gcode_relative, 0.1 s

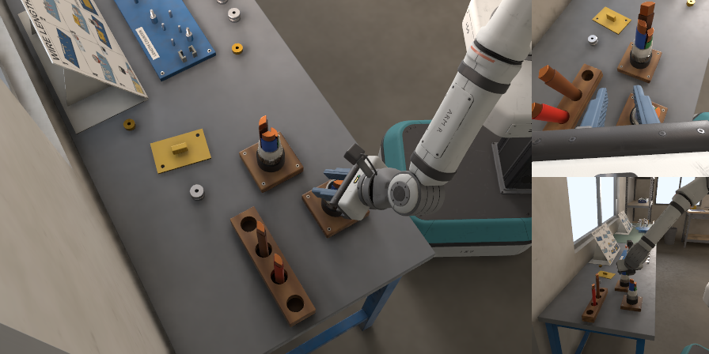R 514 361 209, 59 -40 -70, -55 -84 1, 34. Camera 586 824 1268, 3 -41 -91, -100 1 -4

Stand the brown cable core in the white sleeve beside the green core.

G91 G1 X18.2 Y13.4 Z2.3
